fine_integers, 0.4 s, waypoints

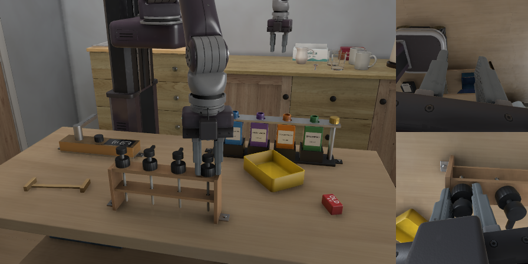R 314 -604 118, 0 0 -100, -96 -30 0, 29. L 365 366 202, 0 0 -100, 99 -17 0, 39. Base. Camera 482 -1217 453, -27 89 -38, 96 29 -2
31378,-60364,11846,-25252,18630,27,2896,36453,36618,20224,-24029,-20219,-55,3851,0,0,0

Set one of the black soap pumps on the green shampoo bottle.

31673,-60006,22123,-28804,12352,65,2396,36433,36631,20232,-24037,-20228,-48,3851,4,-7,4
